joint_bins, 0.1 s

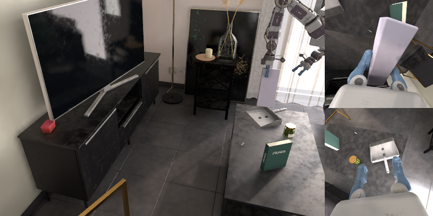R joints 131 133 -20 121 10 9 8, 156 -155 789, 46 58 -67, 78 -62 0, 58. L joints 133 16 -6 135 22 2 8, 234 340 924, -10 24 -96, -38 89 26, 29. Torso joints 545. Base. Camera -230 1983 1648, 53 -67 -52, -79 -62 -1

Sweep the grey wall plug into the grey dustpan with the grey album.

128 128 128 128 128 128 128 205 128 128 128 128 128 128 128 0 128 127 124 128
